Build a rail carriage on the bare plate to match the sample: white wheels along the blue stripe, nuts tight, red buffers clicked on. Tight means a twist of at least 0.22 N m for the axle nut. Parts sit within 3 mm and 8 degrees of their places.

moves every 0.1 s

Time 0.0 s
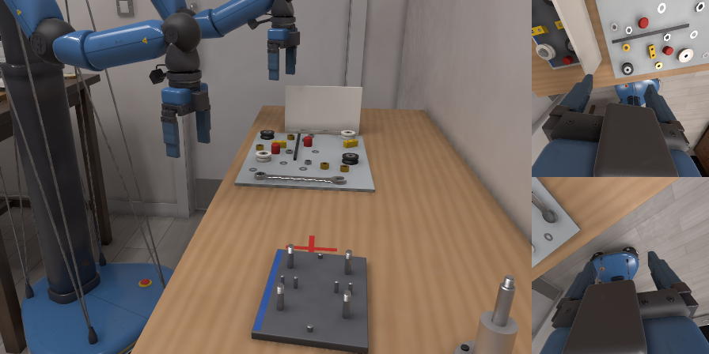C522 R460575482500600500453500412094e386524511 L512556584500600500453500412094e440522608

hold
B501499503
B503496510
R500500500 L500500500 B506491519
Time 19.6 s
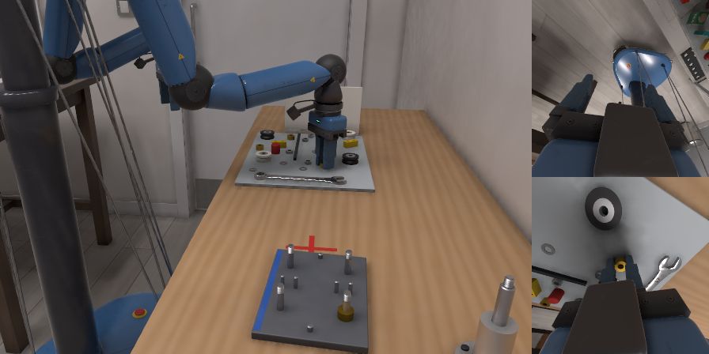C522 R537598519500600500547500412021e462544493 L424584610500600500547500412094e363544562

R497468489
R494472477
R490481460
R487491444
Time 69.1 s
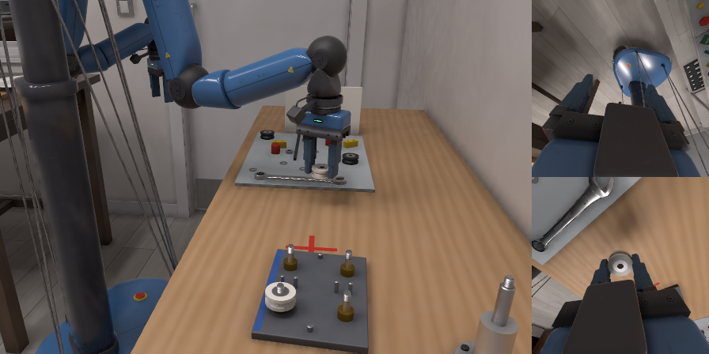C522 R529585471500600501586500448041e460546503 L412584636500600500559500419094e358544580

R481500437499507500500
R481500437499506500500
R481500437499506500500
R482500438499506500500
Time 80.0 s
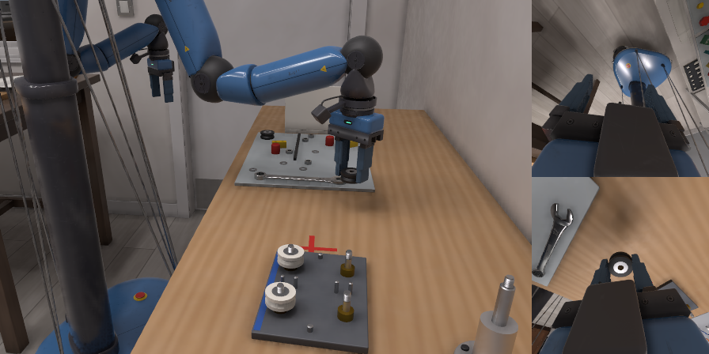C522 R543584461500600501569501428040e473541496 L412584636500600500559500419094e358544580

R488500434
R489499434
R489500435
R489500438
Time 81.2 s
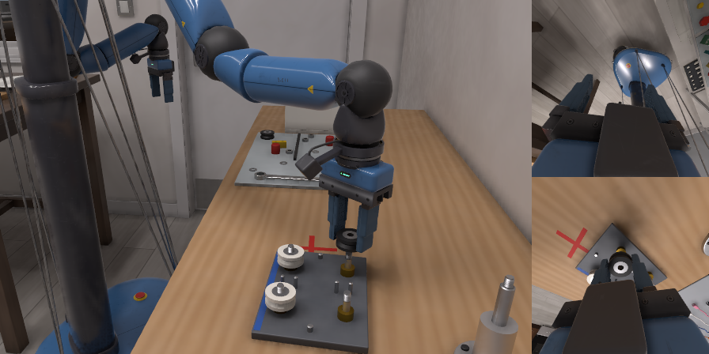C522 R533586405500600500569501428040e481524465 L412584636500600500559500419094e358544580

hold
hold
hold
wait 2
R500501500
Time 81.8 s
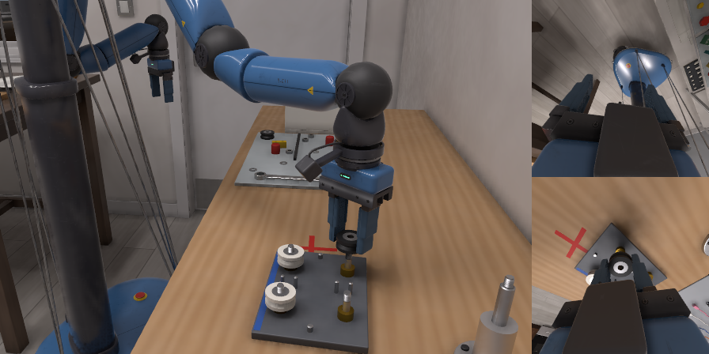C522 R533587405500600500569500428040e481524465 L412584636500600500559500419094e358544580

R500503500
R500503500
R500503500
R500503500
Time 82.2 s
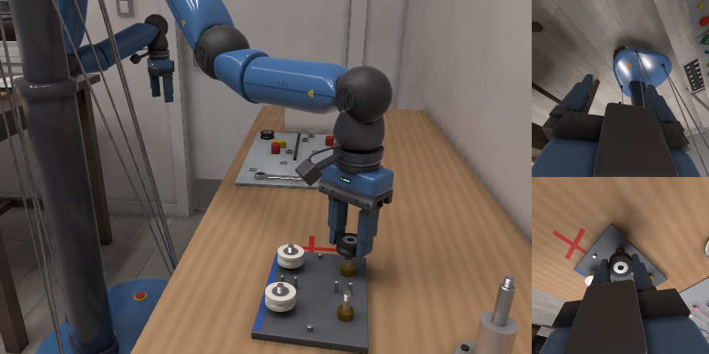C522 R533588405500600500569500428040e481524465 L412584636500600500559500419094e358544580

R500503500
R500502500
R500502500
hold
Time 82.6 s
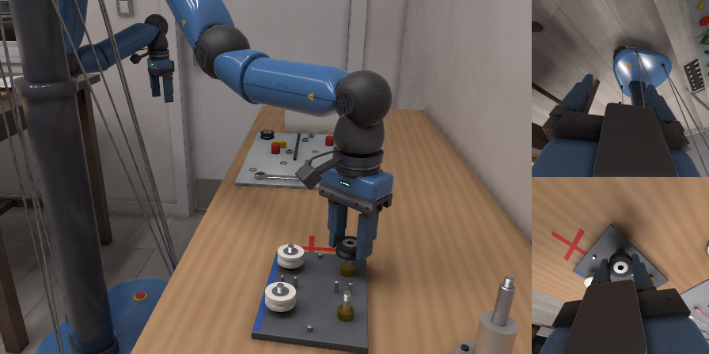C522 R533589405500600500569501428040e482523465 L412584636500600500559500419094e358544580

hold
hold
R499506500
R499511500
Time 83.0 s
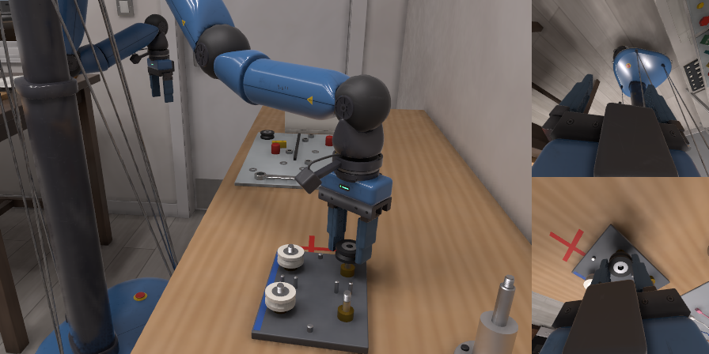C522 R533592405500600501569501428040e482523465 L412584636500600500559500419094e358544580

R500513500
R500514501
R500507500
hold
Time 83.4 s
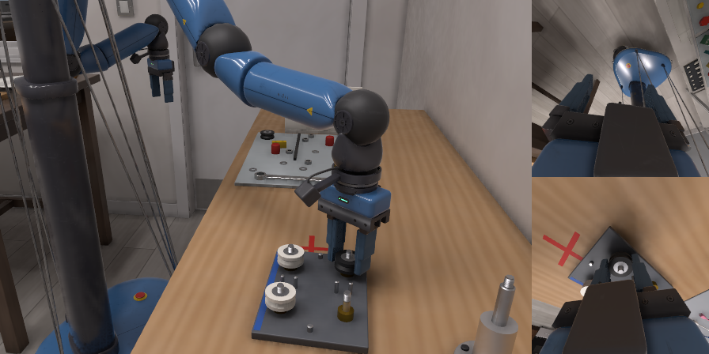C522 R533596405500600500569501428040e482523464 L412584636500600500559500419094e358544580

hold
hold
R500500500500500500513
hold
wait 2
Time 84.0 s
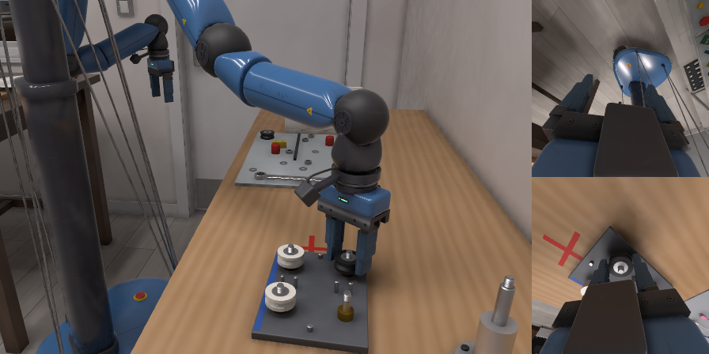C522 R533596405500600500569501428045e482523464 L412584636500600500559500419094e358544580

hold
hold
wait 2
R500486500
R500473503
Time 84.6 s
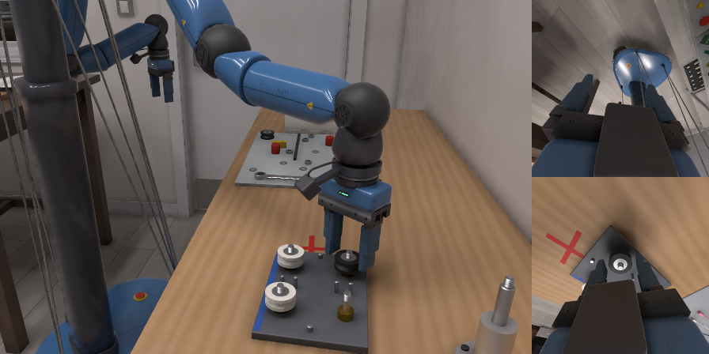C522 R533591405500600500569500428053e482523465 L412584636500600500559500419094e358544580

R497475517
R493484535
R491492552
R489498563
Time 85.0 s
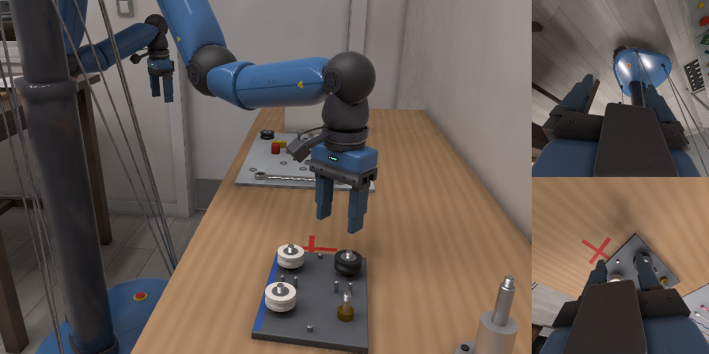C522 R530585422500600500569500428053e476533476 L412584636500600500559500419094e358544580

R488500568
R488500568
R488501568
R487501568
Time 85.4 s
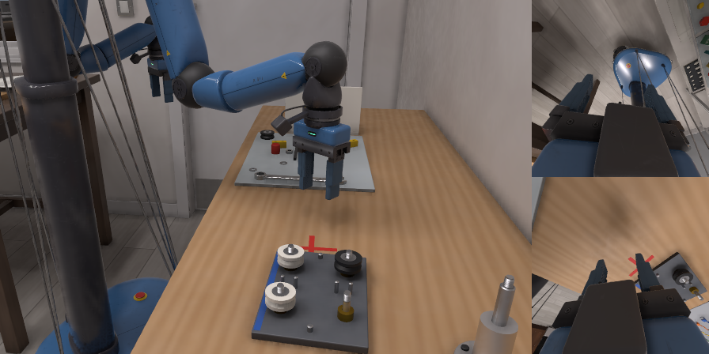C522 R525585452500600500569500428053e463544496 L412584636500600500559500419094e358544580

R487501568
R488501569
R488501569
R488500569
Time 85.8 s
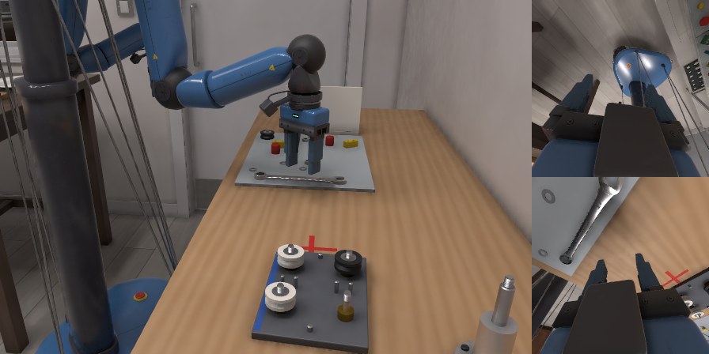C522 R519585482500600499569500428053e449548509 L412584636500600500559500419094e358544580

R487500568
R487501568
R488501568
R488500568
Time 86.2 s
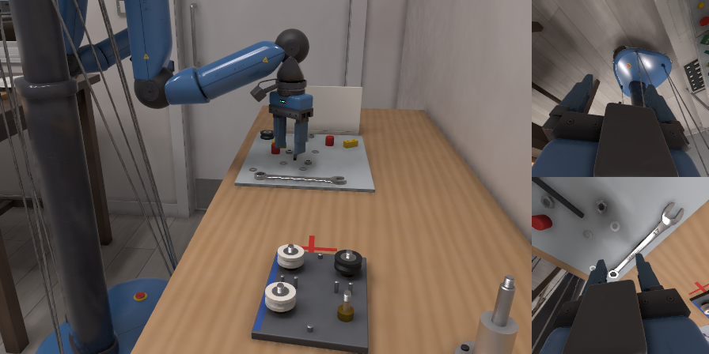C522 R514585512500600499569499428053e438549513 L412584636500600500559500419094e358544580

R487500568
R488500568
R488501568
R488501568
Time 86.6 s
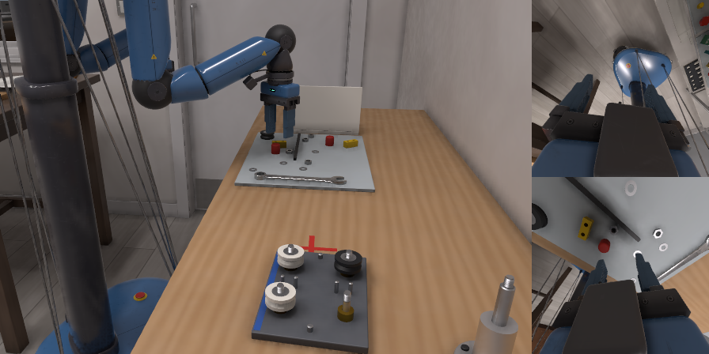C522 R509585538500600499569499428053e437549512 L412584636500600500559500419094e358544580

R488500568
R488500568
R488503565
R489507558
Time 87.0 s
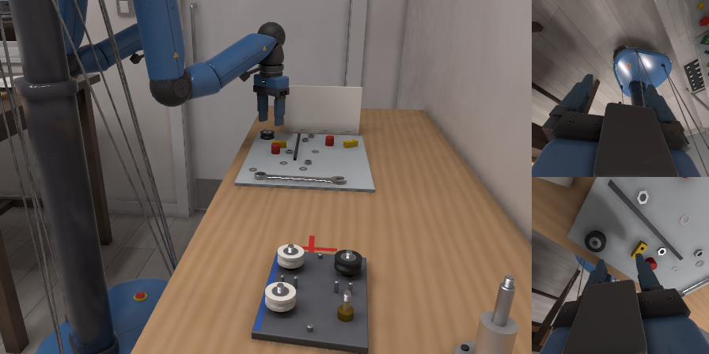C522 R503586571500600499569499428053e446548517 L412584636500600500559500419094e358544580

R492511543
R495514528
R497513514
R499509505
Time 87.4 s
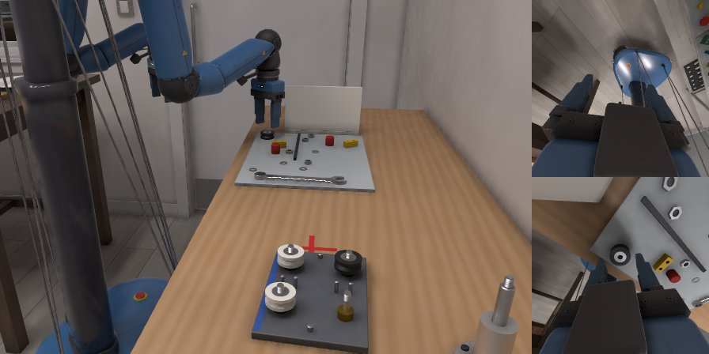C522 R501591581500600500569500428053e449548523 L412584636500600500559500419094e358544580

hold
hold
hold
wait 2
R500507499
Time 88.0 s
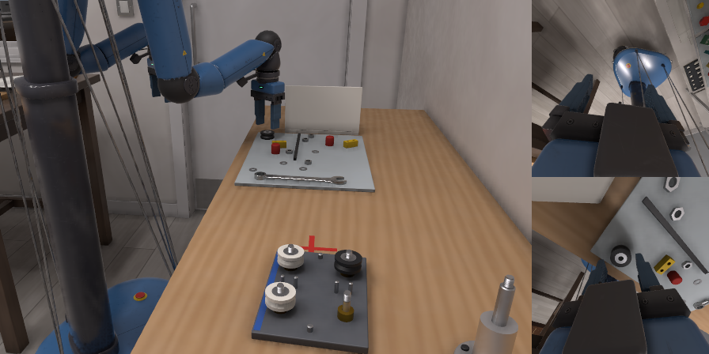C522 R501592582500600500569500428053e449548523 L412584636500600500559500419094e358544580

R499515499
R500517500
R500515500
R500509500
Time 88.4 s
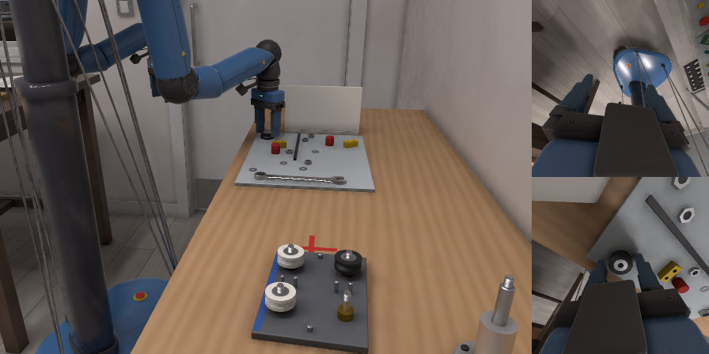C522 R501598581500600500569500428053e448548522 L412584636500600500559500419094e358544580

hold
hold
R499500500500500500460
R499500500500500500460
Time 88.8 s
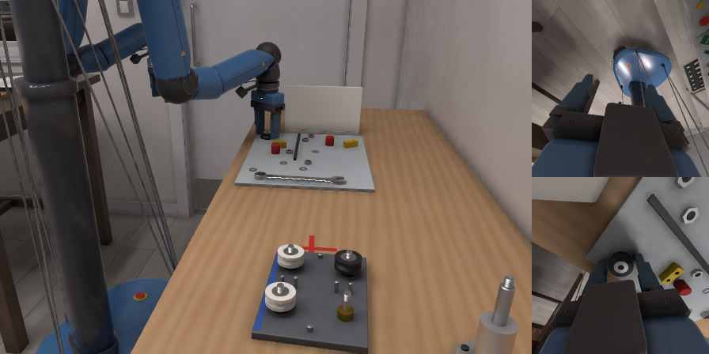C522 R501599581500600500569500428052e448548522 L412584636500600500559500419094e358544580

R500500500500500500460
R500500500500500500460
R500500500500500500490
R500500499500500500490
R500500499500500500490
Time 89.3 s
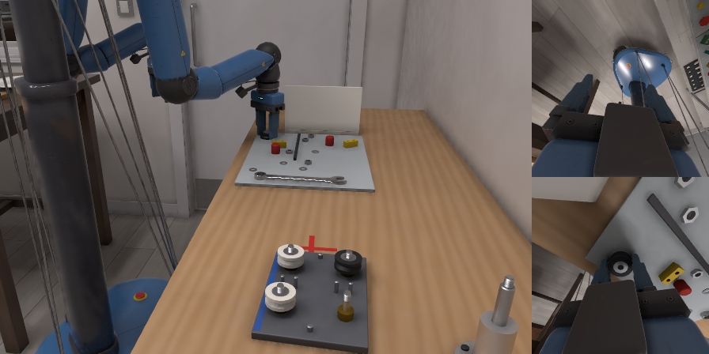C522 R501599581500600501569501428041e448548522 L412584636500600500559500419094e358544580

R500500500
hold
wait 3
R500485500
R501471498
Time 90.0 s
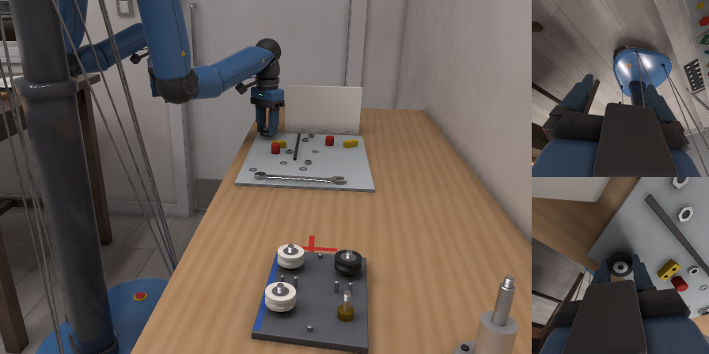C522 R501595581500600501569501428041e448548522 L412584636500600500559500419094e358544580

R502468490
R503472477
R506481459
R509490445
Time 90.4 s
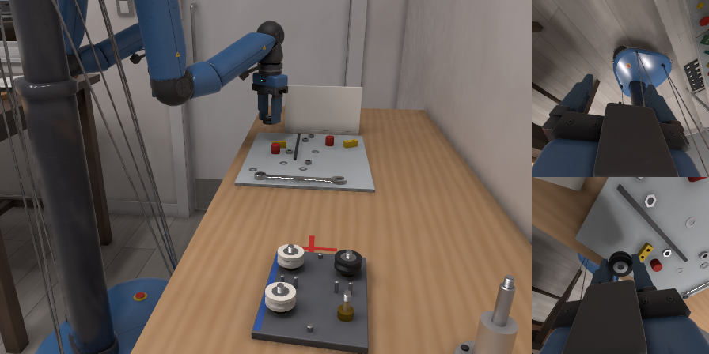C522 R503584568500600501569501428041e446548518 L412584636500600500559500419094e358544580

R510497438
R510500436
R510501436
R510500436
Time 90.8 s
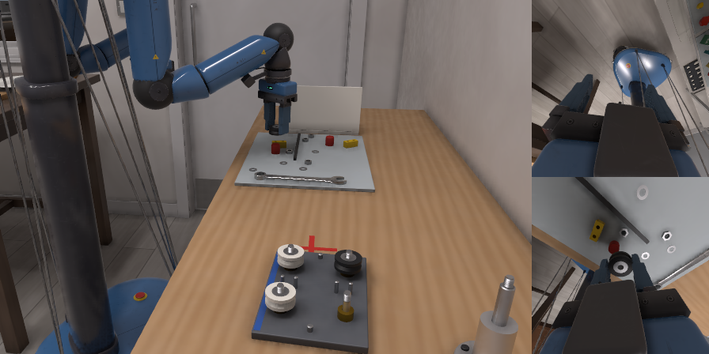C522 R508584539499600502569502428041e438549512 L412584636500600500559500419094e358544580

R510500436
R511501436
R511501436
R511500436
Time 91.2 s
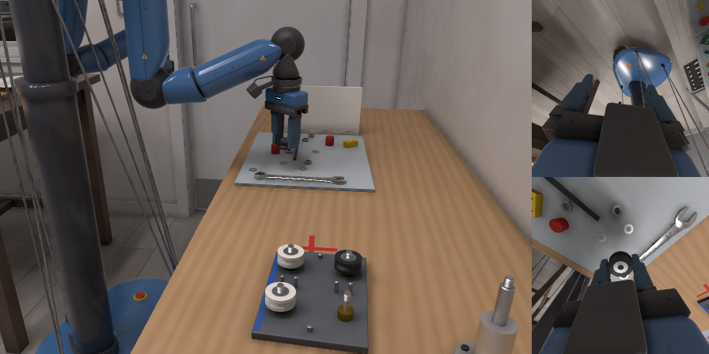C522 R513584511500600502569502428041e436549513 L412584636500600500559500419094e358544580

R510500436
R510501435
R511501435
R511500435
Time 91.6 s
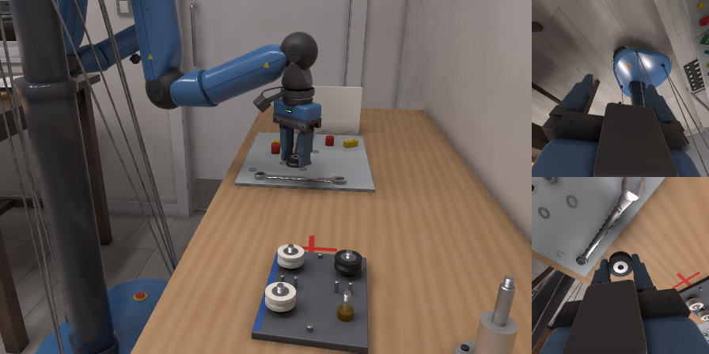C522 R517584483500600502569501428041e445549511 L412584636500600500559500419094e358544580

R511500435
R511500435
R511500435
R510500435
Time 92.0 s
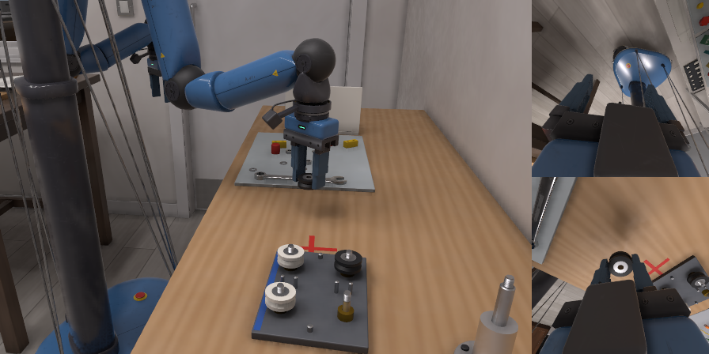C522 R522585455499600501569501428041e458546501 L412584636500600500559500419094e358544580

R510499435
R511499435
R511500435
R511500436
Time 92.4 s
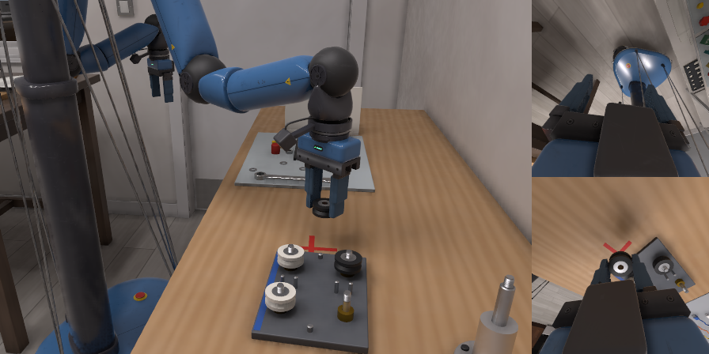C522 R526585430499600501569501428041e470539484 L412584636500600500559500419094e358544580

R510499440
R509498447
R507499459
R505499472
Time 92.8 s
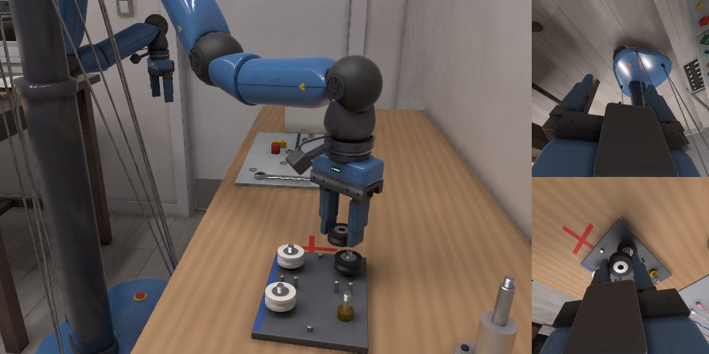C522 R530585405499600501569501428041e479527467 L412584636500600500559500419094e358544580

R503499483
R502499491
R501499496
hold
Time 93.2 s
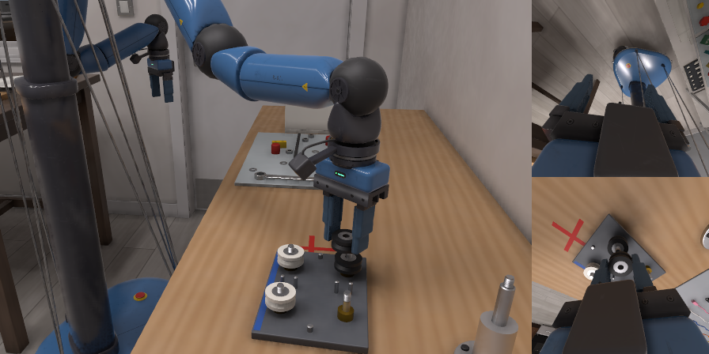C522 R531585402500600500569501428041e481523464 L412584636500600500559500419094e358544580

hold
hold
B498498500
B494493500
B487486500
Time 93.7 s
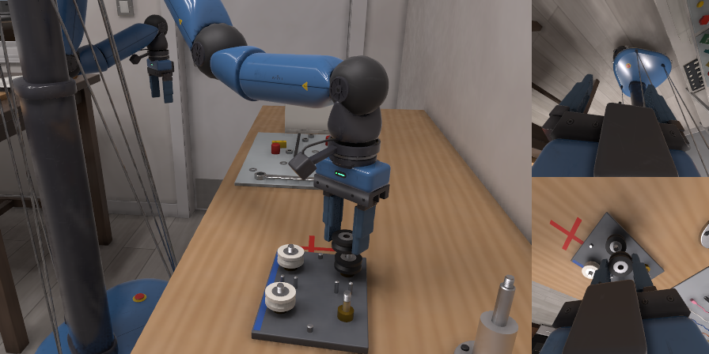C522 R531584400500600500569500428041e480523462 L412584634500600500559500419094e358544579

B482479500
B478475500
B477474500
B479477500
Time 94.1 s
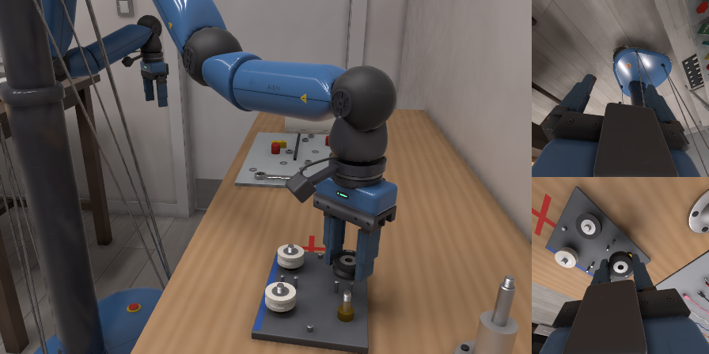C522 R529585384500600501569501428041e479523448 L410584618500600500559500419094e356544565

B484482500
B490489500
hold
hold
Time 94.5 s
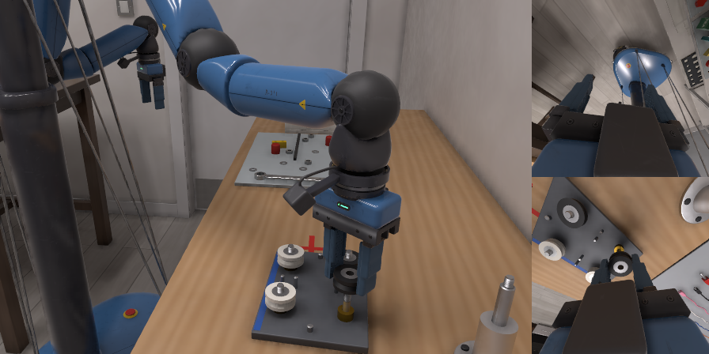C522 R528585379500600501569501428041e478523441 L410584613500600500559500419094e356544557

hold
hold
hold
hold
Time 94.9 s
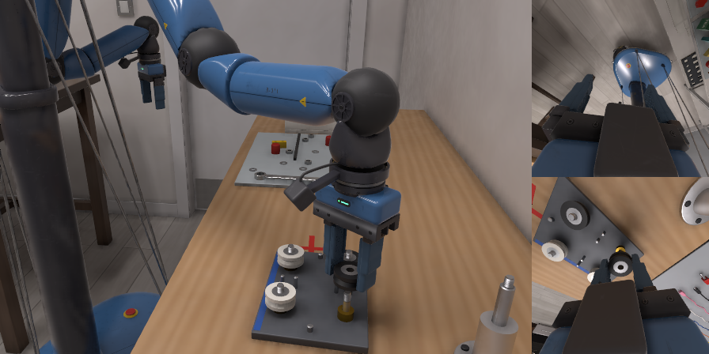C522 R528585379500600500569501428041e478523441 L410584613500600500559500419094e356544558

R499503498
R499504498
R499503499
R500503500
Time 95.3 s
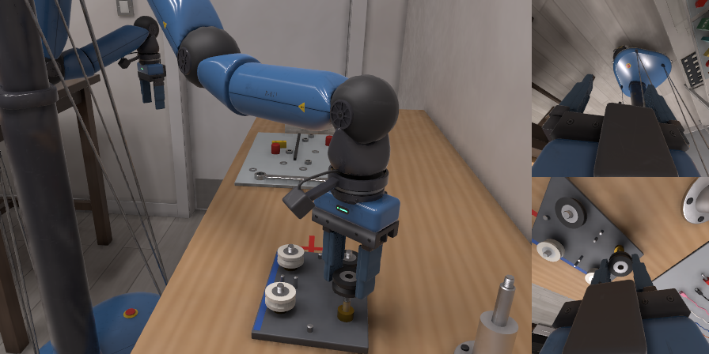C522 R528586378500600501569501428041e478522440 L410584613500600500559500419094e356544558

hold
R500501499
hold
hold
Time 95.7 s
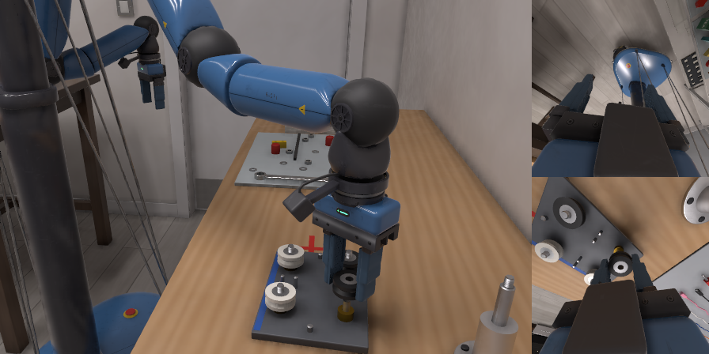C522 R528587378500600500569501428041e479522440 L410584613500600500559500419094e356544558

hold
hold
hold
hold
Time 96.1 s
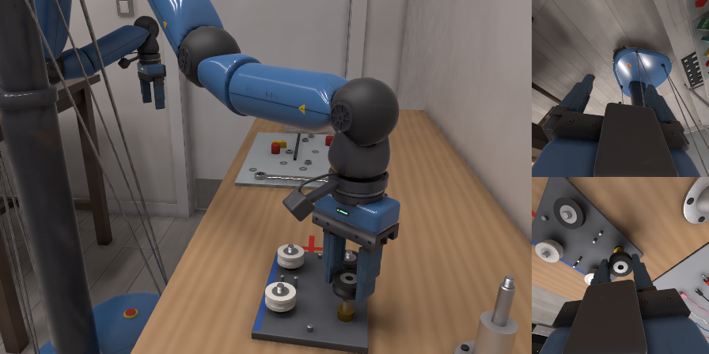C522 R528587378500600500569501428041e478522440 L410584614500600500559500419094e356544558

R499500502
R500501504
R500501503
R500501501
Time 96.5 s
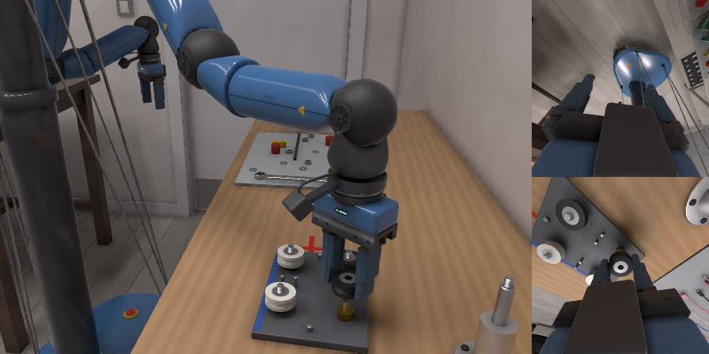C522 R528587379500600500569501428041e478523441 L410584613500600500559500419094e356544558

R500502500
R500502500
R500502500
R500503500
